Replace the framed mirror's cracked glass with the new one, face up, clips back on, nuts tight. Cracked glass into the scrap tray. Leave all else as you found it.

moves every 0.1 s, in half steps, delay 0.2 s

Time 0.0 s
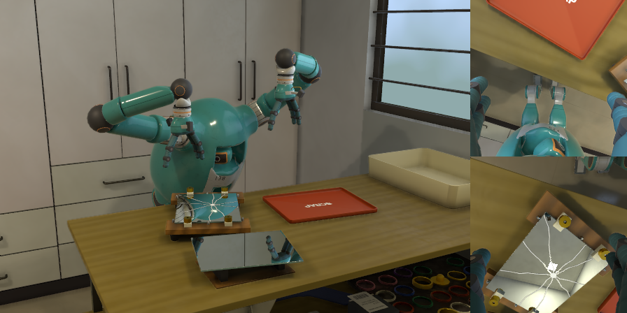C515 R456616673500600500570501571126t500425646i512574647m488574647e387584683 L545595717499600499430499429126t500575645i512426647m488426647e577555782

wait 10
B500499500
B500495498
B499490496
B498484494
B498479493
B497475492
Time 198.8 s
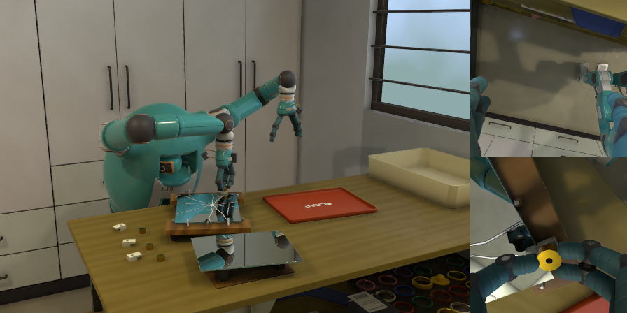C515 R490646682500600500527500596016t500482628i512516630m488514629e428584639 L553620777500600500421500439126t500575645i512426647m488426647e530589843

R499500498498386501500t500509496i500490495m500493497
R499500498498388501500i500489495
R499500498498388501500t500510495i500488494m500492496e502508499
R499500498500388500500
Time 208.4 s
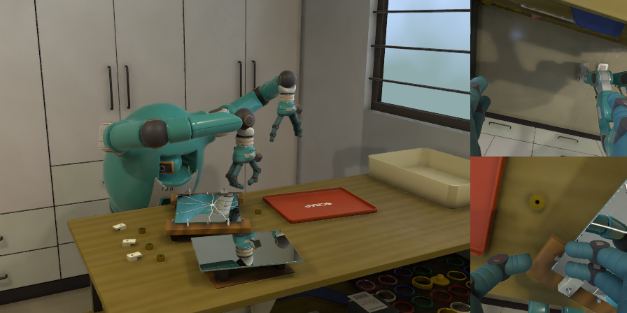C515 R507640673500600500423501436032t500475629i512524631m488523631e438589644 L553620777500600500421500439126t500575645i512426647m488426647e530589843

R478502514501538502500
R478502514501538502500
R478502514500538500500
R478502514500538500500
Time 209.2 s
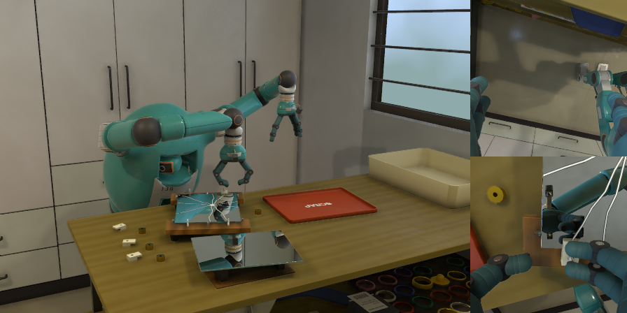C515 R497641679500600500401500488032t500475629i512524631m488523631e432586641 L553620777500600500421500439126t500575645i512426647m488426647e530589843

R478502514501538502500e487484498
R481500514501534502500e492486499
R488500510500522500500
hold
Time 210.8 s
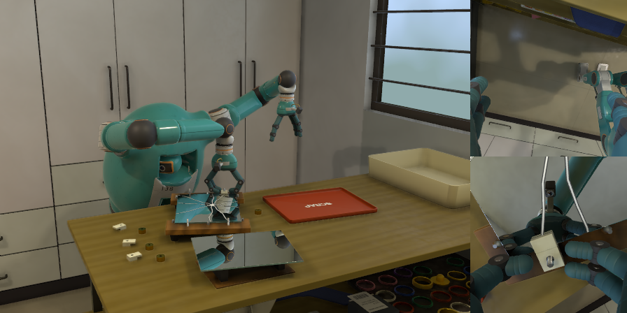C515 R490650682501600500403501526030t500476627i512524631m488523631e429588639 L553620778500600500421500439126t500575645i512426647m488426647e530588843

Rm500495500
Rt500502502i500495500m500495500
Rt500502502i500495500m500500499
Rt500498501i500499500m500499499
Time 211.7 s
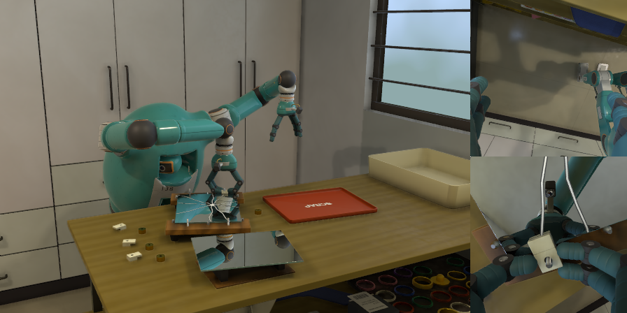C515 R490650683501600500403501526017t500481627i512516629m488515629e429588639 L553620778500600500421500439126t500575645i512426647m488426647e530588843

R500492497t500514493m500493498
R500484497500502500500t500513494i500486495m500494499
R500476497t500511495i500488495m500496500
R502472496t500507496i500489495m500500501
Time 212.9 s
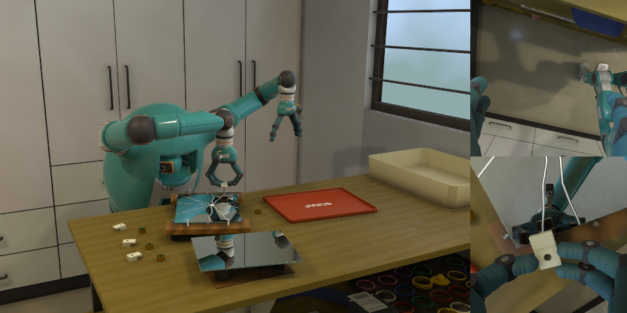C515 R490643682500600500404500526016t500481628i512515631m488514631e428585639 L553620777500600500421500439126t500575645i512426647m488426647e530588843

R509486489500494500500t500504498
R520476480500486500500t500505498i500494498m500497499
R534482466500476500500
R546492450500466500500i500493497
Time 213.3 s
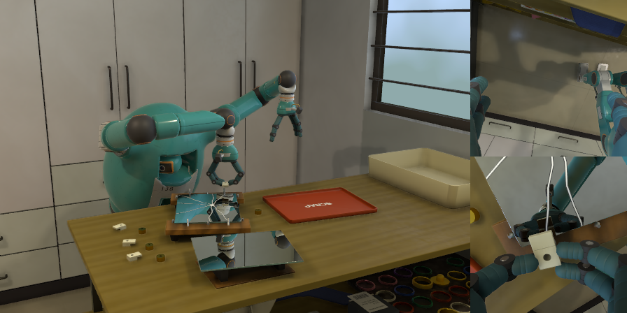C515 R491641681500600500403500523016t500482628i512515631m488514631e429585640 L553620777500600500421500439126t500575645i512426647m488426647e530588843

R551500443500464500500
R552500444498462501500i500494497
R551500446497462500500
R552500444499462498500t500504498m500500501
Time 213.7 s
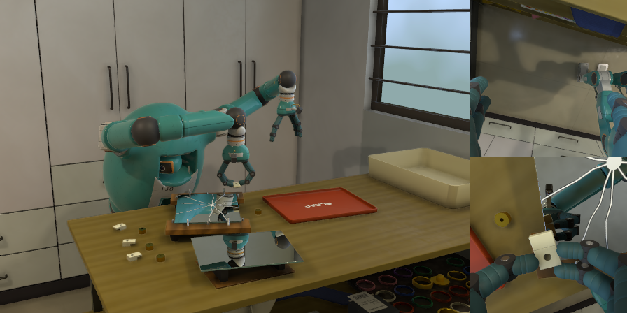C515 R501640670500600501400500499015t500482629i512515631m488512630e432586641 L553620777500600500421500439126t500575645i512426647m488426647e530588843

R551502443499462498500
R550502444497462500500
R550502444498462501500t500503498
R548504448500462500500i500495498
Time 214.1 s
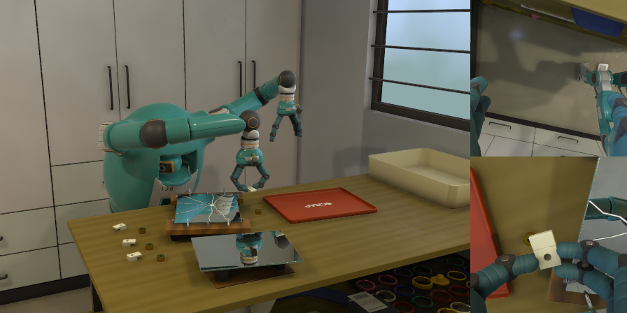C515 R513640659500600500404500471015t500482629i512515631m488513631e439589645 L553620777500600500421500439126t500575645i512426647m488426647e530588843

R537526460499466498500
R523552475499472498500t500503499m500501500
R511570488497478500500
R503576495497482500500
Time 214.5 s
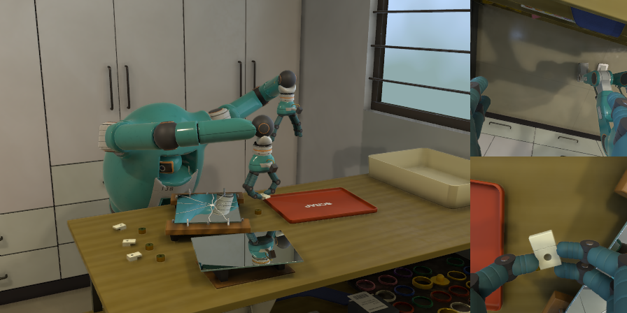C515 R522644649500600501415500447015t500482628i512515631m488513631e447592651 L553620777500600500421500439126t500575645i512426647m488426647e530588843

R500564500499486498500
R498548501502492499500
R500532500500496500500
R500522500t500502499i500496498
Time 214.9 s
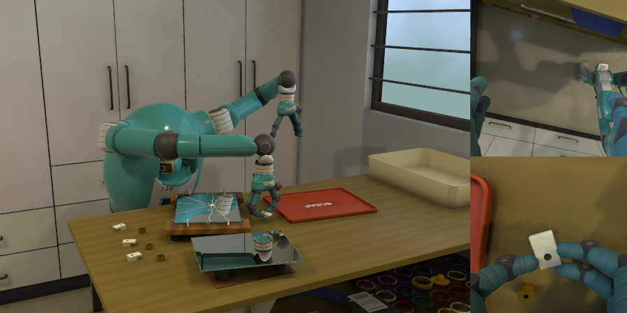C515 R523658648500600500422500437015t500482629i512515631m488513631e448600651 L553620777500600500421500439126t500575645i512426647m488426647e530588843

R500510500t500501500i500499500
Rt500499500i500501500m500501500
Rt500498500i500502500m500502500
Rt500496500i500504500m500504500
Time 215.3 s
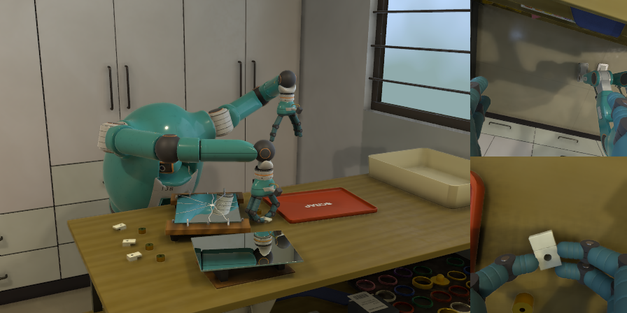C515 R523662648500600500423500436016t500482629i512516631m488514631e448603651 L553620777500600500421500439126t500575645i512426647m488426647e530588843

Rt500495500i500505500m500505500
R500500500t500494501i500507500m500509500
Rt500497501i500505500
Rm500505499
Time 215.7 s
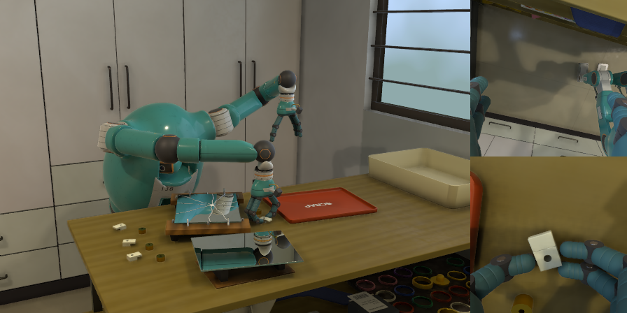C515 R523662648500600500423500437024t500477629i512520631m488518631e448603650 L553620777500600500421500439126t500575645i512426647m488426647e530588843

Ri500501499
hold
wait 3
R500480500
R500456500
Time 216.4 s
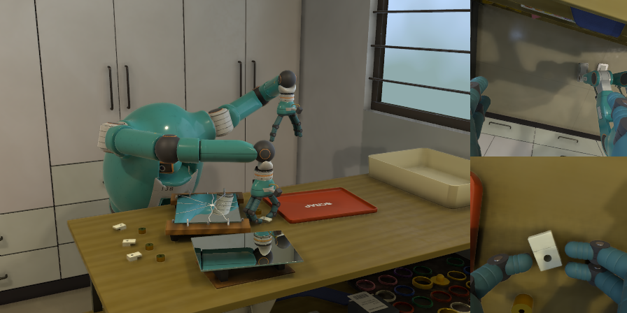C515 R523662648500600500423500437032t500475630i512524630m488524630e448603650 L553620777500600500421500439126t500575645i512426647m488426647e530588843

R500432500
R500418500
R500408500
R501410502500502500500
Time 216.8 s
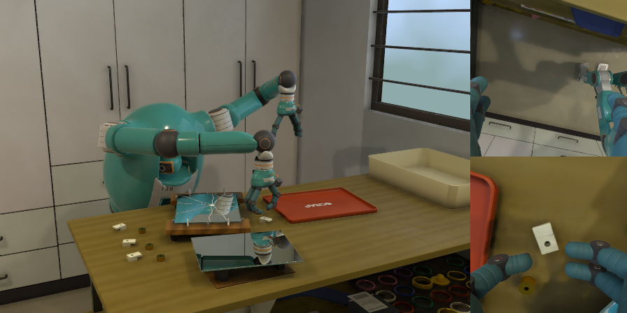C515 R523651648500600500423500437032t500475630i512524630m488524630e448598651 L553620777500600500421500439126t500575645i512426647m488426647e530588843

R501422502
R500444500
R499470498
hold
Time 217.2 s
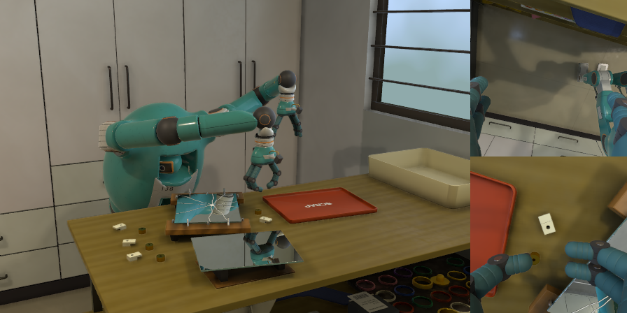C515 R523634648500600500422500437032t500475630i512524630m488524630e449589654 L553620777500600500421500439126t500575645i512426647m488426647e530588843

hold
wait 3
Rt500495506i500506506m500506506
Rt500481514i500521515m500521515
Rt500462517i500539517m500539517
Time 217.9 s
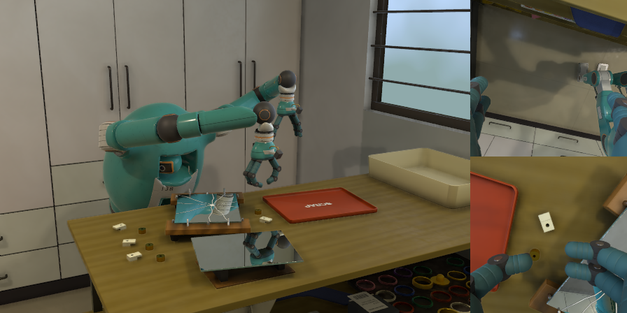C515 R523632648500600500422500437032t500475630i512524630m488524631e449587655 L553620777500600500421500439126t500575645i512426647m488426647e530588843

Rt500460511i500542510m500542510
Ri500529502m500529502
Rt500484498i500514498m500514498
hold
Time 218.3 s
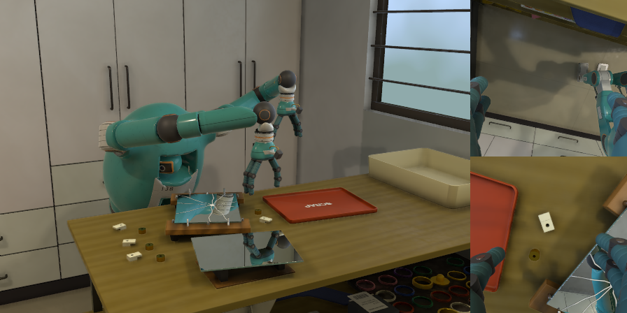C515 R523632648500600500422500437113t500436648i512566648m488566648e449587655 L553620777500600500421500439126t500575645i512426647m488426647e530588843

hold
Rt500498499 B499500499
B494501489
B486502471
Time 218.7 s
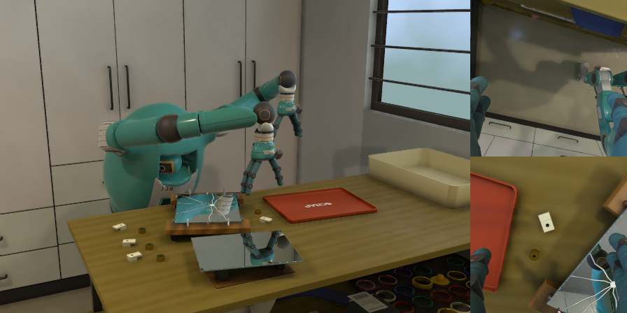C515 R523632648500600500422500437126t500426646i512574647m488574647e449587655 L553620777500600500421500439126t500575645i512426647m488426647e530588843

B478502456
B475502451
B477502457
B486502473
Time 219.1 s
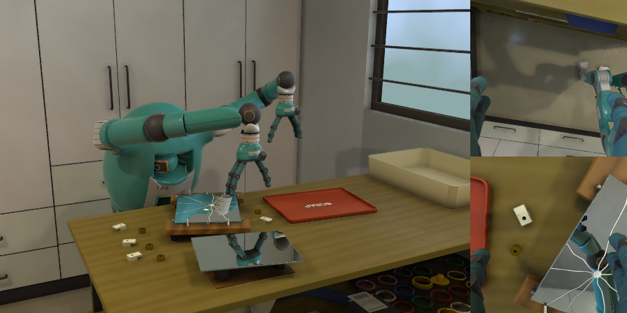C515 R508632645500600500417500445126t500425645i512574646m488574647e439587658 L550620771500600500416500446126t500575645i512426647m488426647e533588839

hold
hold
hold
hold
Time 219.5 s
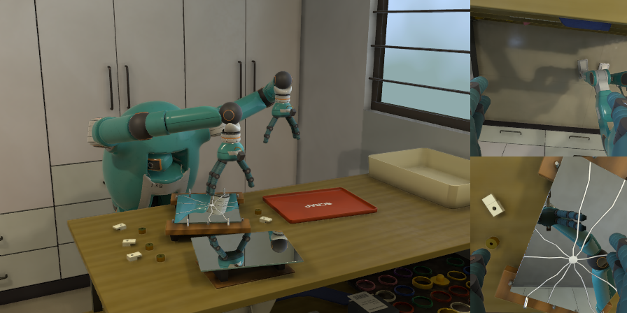C515 R497631644500600500413500450126t500425645i512574646m488574647e426587663 L548620767500600500412500452126t500575645i512426647m488426647e536588835

R500498503
hold
hold
hold
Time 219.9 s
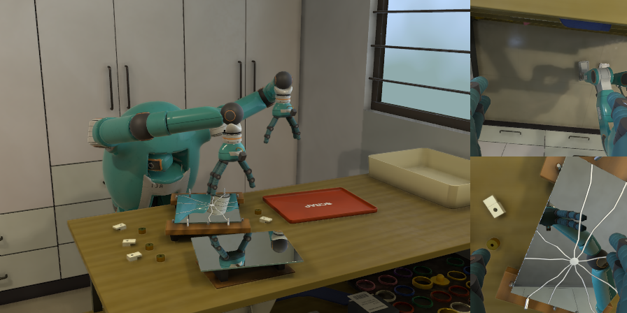C515 R498631644500600500413500450126t500425645i512574646m488574647e427587663 L548620767500600500412500452126t500575645i512426647m488426647e536588835

hold
R475498495501506492500t500509500i500491500m500491500
R448494489501512483500t500512500i500488500m500488500
R422492483503516476500t500511500i500488500m500489500
R410492485503520473500t500509500i500489500m500489500
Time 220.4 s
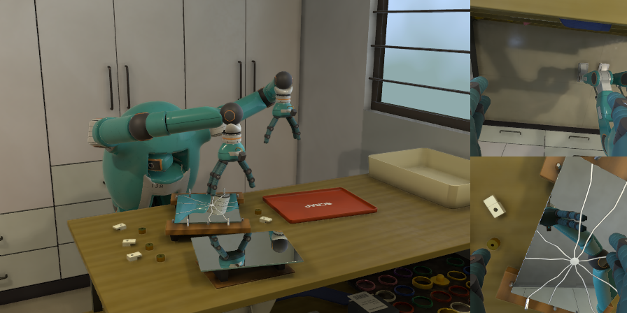C515 R497631644502600500413501451126t500427646i512572647m488572647e423587660 L548620767500600500412500452126t500575645i512426647m488426647e536588835

R405494487504522470500t500507500i500489500m500489500
R407496490504520470500t500506500i500489500m500489500
R408502495504520470500t500506500i500489500m500489500
R412506499504520470500t500506500i500489500m500489500
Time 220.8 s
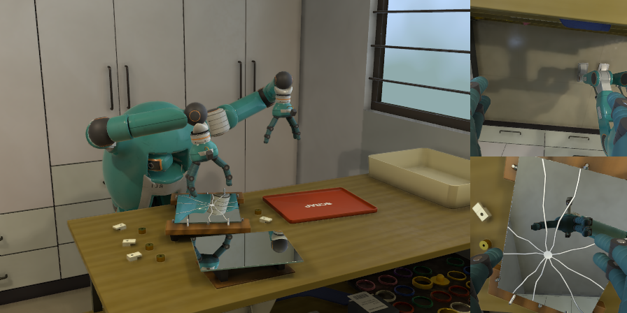C515 R479630640521598499409520465099t500441646i512556647m488556647e393589646 L548620767500600500412500452126t500575645i512426647m488426647e536588835

R429510500507514468500t500507500i500488500m500489500
R446510502508506467500t500508500i500488500m500489500
R454510502510502465500t500509500i500488500m500488500
R457510502510502465500t500509500i500488500m500488500
